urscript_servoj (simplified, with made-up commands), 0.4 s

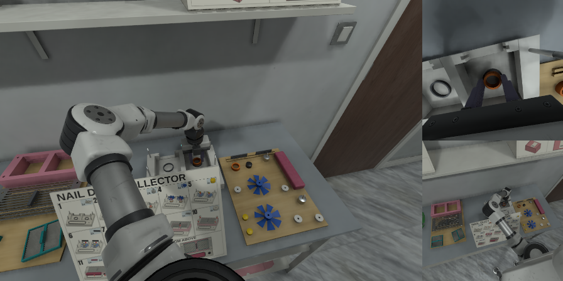R joints -29 105 123 88 71 59 131, 791 -70 32, 0 0 -100, 1 -100 0, 37. Torso joints 678. Base. Camera 250 -18 673, 70 -15 -70, -21 -98 0
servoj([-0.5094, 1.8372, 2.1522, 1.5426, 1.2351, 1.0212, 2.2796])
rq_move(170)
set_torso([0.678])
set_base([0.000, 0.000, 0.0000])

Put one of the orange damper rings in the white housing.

servoj([-0.5074, 1.8319, 2.1557, 1.5402, 1.2394, 1.0177, 2.2783])
rq_move(145)
set_base([0.000, 0.000, 0.0001])
